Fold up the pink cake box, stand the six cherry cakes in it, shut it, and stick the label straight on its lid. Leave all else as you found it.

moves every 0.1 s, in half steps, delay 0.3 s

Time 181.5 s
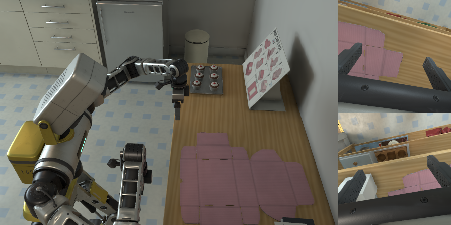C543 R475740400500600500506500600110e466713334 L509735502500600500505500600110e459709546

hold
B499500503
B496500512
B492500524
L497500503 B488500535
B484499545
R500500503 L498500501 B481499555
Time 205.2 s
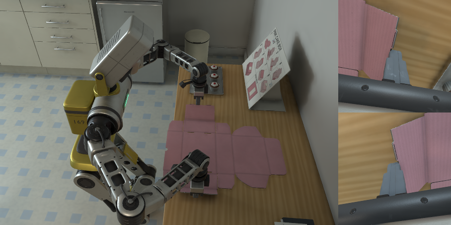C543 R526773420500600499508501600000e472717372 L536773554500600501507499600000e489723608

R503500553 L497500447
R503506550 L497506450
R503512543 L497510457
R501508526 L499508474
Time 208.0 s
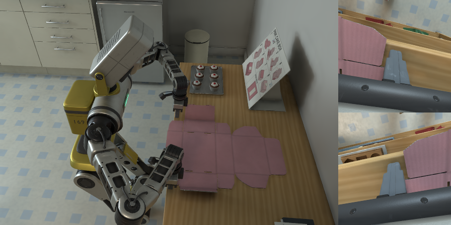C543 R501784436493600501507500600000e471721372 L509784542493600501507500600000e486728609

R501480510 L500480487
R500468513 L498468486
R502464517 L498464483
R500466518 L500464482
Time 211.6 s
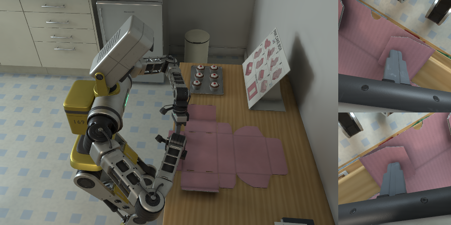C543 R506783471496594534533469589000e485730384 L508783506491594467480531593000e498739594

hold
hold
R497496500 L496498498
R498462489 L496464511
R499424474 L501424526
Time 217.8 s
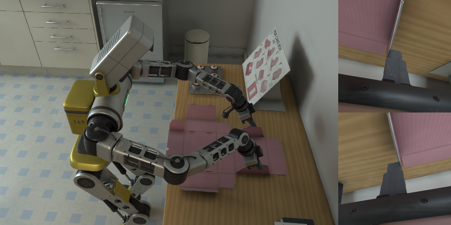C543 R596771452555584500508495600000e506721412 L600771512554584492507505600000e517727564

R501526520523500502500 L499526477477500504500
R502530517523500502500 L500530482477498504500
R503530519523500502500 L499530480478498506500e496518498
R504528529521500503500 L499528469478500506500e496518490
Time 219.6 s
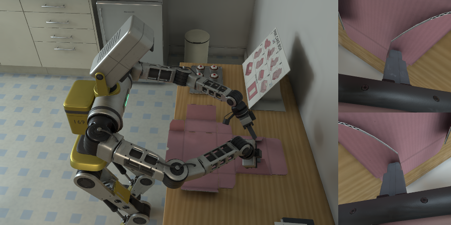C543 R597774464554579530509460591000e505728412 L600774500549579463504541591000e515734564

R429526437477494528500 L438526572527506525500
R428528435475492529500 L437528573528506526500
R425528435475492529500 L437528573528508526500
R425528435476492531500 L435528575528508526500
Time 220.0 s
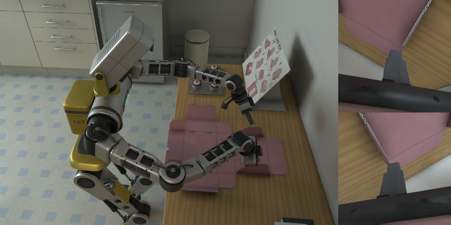C543 R590764454546585526510466594000e502722404 L594764511542585468503534594000e515728572

R429530437478492530500 L437530573527508525500
R435534443478494527500 L444536567524506524500
R449554457483496520500 L457554548519504518500
R468568475489498512500 L472566529513502512500
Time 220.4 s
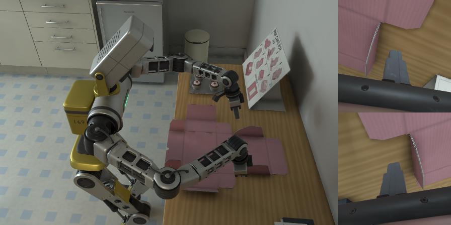C543 R574770440525596511510486598000e498720397 L580770527523596485504514599000e512726580

R485548489495498507500 L486548515
hold
hold
R500500500 L500500500
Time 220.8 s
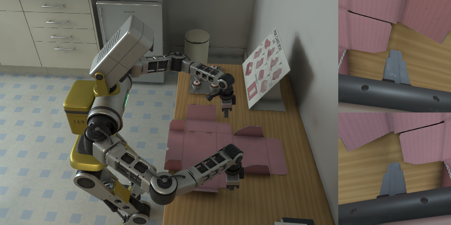C543 R563781431510599500508499600000e496722393 L571781538510600499506501600000e509729584

R500502500 L502504499
R498514507500502500500 L502516496500502500500
R498526513 L501526492
R501520520 L500520484
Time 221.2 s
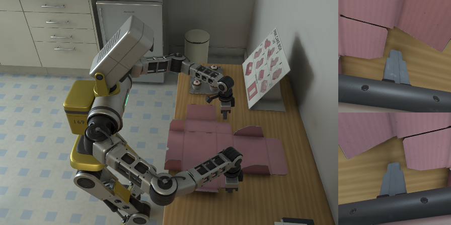C543 R562783431509600500507500600000e496723393 L570783538509600499506500600000e509729584

R501504523 L499504477
R502492517 L498490483
R501480510 L499478490
R502466514 L498468486e507478499
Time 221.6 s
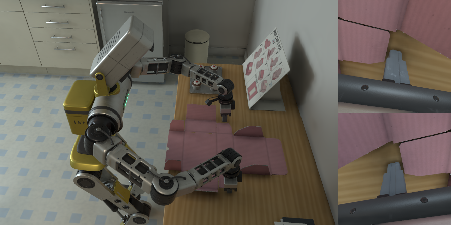C543 R562786433509600500508500600000e496724395 L570786537509600499507500600000e509731582

R502462517 L498464483e509480495
R501464520 L500464482e508484493
R501468520 L499468480e508490491
R502480517 L498478483e506494492
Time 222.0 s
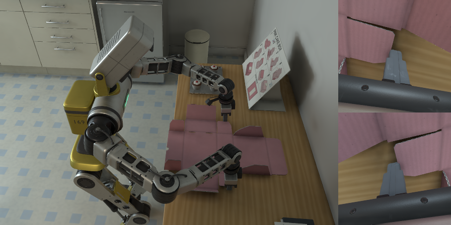C543 R562783435509600498508501600000e497723396 L570783535509600500507499600000e510729581

R499492508 L499492490
R498512486 L502514514
R497532466 L503532537
R498546470 L502546530
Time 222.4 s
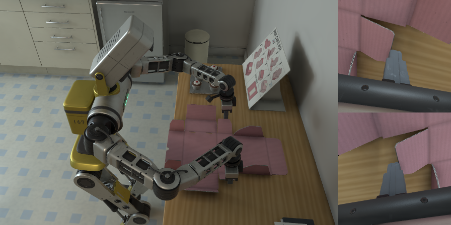C543 R562776437509600499508501600000e498720397 L570776532509600500507499600000e511726580

R499548493 L500548506500500500500
R501532510 L501532489
R502510514 L501508486
R501486510 L499486490
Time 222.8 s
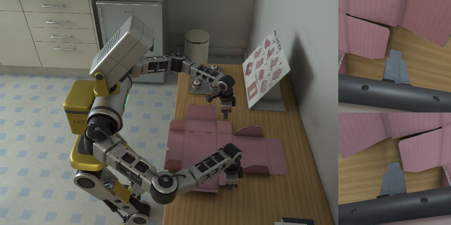C543 R562782433509600499508500600000e496722394 L570782537509600499507500600000e509729583

R501470507 L499470493
R502458514500500500500 L498458486
R501454523 L497454479
R503454534 L497454466
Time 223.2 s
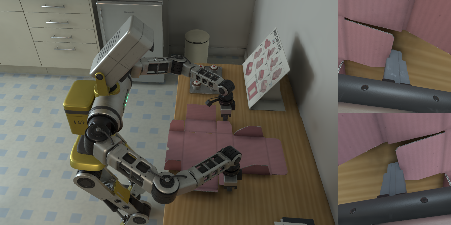C543 R562785435509600499508500600000e497724396 L570785535509600500507500600000e510730581

R504458544 L498458454
R504468557 L496468443e520482465
R502480564 L493480437498500501500e519488460
R499496554508504501500 L490498445491496502500e509500477
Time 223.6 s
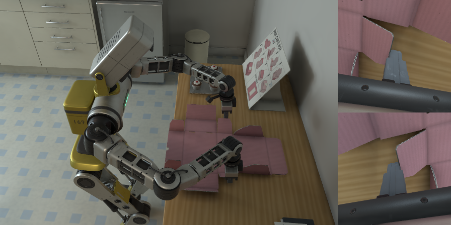C543 R562776440509600499508500600000e499720398 L570776530509600500508500600000e512727579

R496510541516510500500 L487512461484490503500e497514497
R490516535520512499500 L485516468481488503500
R490518535520510499500 L487516469480490501500
R499522527520510501500 L495520473480490501500
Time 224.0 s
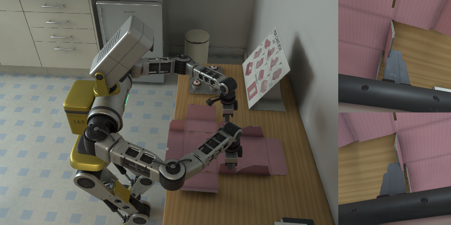C543 R563771452509600501509498600000e503718404 L568771518508600497506502600000e515725572

R507526520520512501500 L504524478481490503500
R512528516520512501500 L510528481481488506500
R512528516520510501500 L509528479480488504500
R505526527520510501500 L501528473480490504500
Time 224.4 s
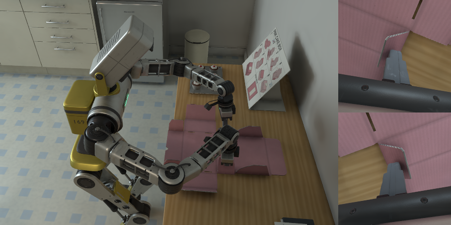C543 R562775459510598515517483597000e502723403 L566775511507598483498517599000e514729573

R497526537518510500500 L492526467483490504500
R495520534511506501500 L491520468490494504500
R496516522 L493516477
R499510511 L495510488
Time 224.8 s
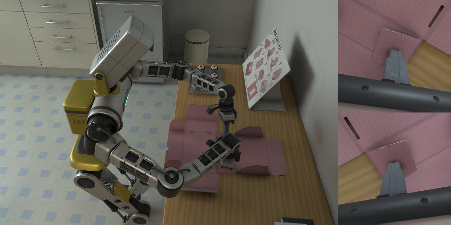C543 R564781463510595529526469592000e501728403 L567781506506595470489531594000e512735573

hold
R500504506
hold
hold
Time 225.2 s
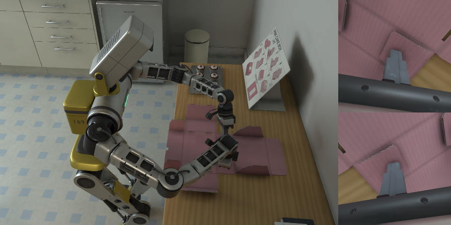C543 R563784468511594533529465589000e501731405 L566784501505594466485535593000e512737571

hold
R500496503 L498496501
R498460489 L500460513
R498418473 L504418529
R492404467502502499500 L500404534500496500500
R485416471500506500514 L495418528501492502500e504458523
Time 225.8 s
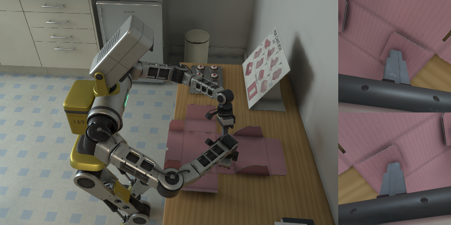C543 R563783468511594533529465589000e501730405 L565783501505594466486535593000e512737571

R472450480500516500510 L489452515504482505500
R458478488502524499510 L481484503507470508500
R449492493503528497500 L479498497507464508500
R448494495503530497509 L478500496507464508500
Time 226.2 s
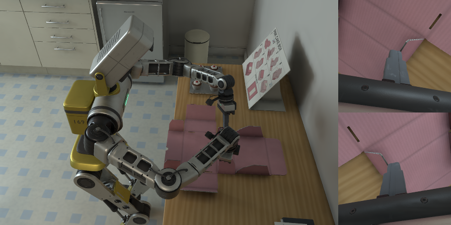C543 R561765462512594533530465589008e499723398 L565765508506594466483535592000e512729576

R448494495502530499500 L478502496507464508500
R449496493502530499508 L478504496508464509500
R449496493502530499500 L478504496508464509500
R449496496502530499506 L478502496507464508500
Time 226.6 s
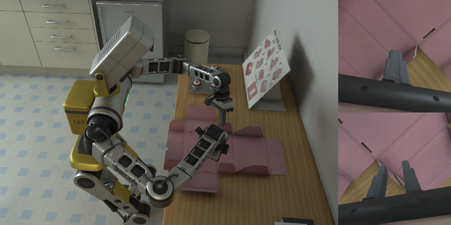C543 R551762460521593531547462580028e493722389 L561763508509596472458529586000e512728577

R450498501502530499500 L478502496507464508500
R451502508503532497503 L479506497507466508500
R449506515503534497500 L480508496507468508500
R449510523502534499500 L482510497507468508500
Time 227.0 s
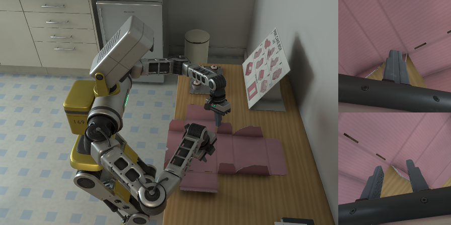C543 R539760459529592527563461567042e487722383 L556764507509598480435521573000e513728576

R450514530502536499500 L485512497507468508500
R452516536503538497500 L485514497507470508500
R452518539503538497500 L485514497507470508500e504500489
R450520538500538497500 L485514495505470506500e504500489
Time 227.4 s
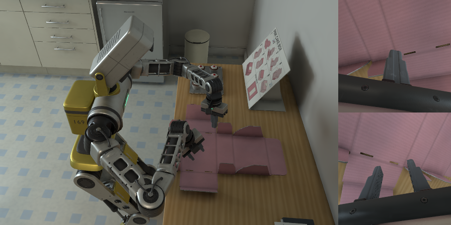C543 R528761462537591520577458548045e487723383 L551765506508599488417513554000e513729574

R450518538502538496500 L486514496505470506500
R450518540503538497500e545512577 L485516497507470508500
R449520539503536497500e546492584 L485516497505470506500
R449526536502534499500e542484585 L486520496507474505500
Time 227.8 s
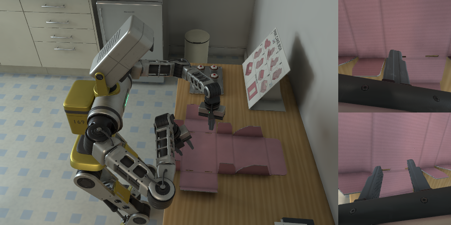C543 R517765471543590509586456524045e495727394 L548768505505600494406507534000e514730571

R449546533502524499500e532484580 L490534498505482503500
R453566528502514499500e523484573 L496548498501490502500
R466570519e516484552 L497554500
R481562509501502502500e506496529 L500546500500498500500
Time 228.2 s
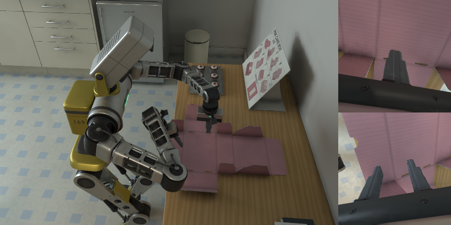C543 R506770479547588499588453499045e505727412 L545772504501600499401501513000e514732569

R491536502 L500528500
R496512501
hold
hold
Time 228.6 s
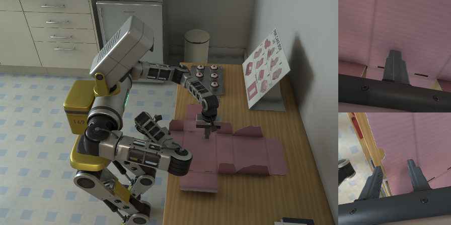C543 R499784483547588496588452493045e509725424 L544783504500600500400500507000e513737568

R504504499 L499508498
R507506499 L499516498
R507508499 L497520500
R509506498 L497518500500502500500
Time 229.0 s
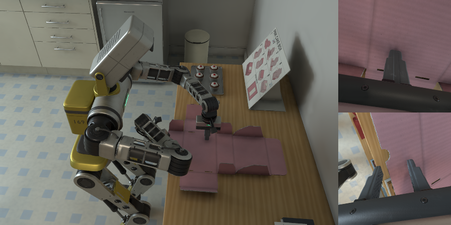C543 R498786484547588496588453493045e508726424 L544784504500600500400500507000e513737568

R511498498
R516486500501500502500 L497518500
R513474500505498503500
R510466499511496506497
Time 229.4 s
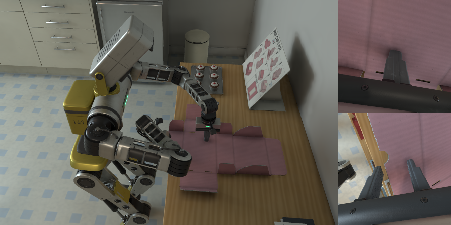C543 R500787483547588496588453493045e508726423 L544786504501600500400501508000e512738568

R516460500515494514500
R525456502516494518492
R532458504520494523500
R542462503521496527491
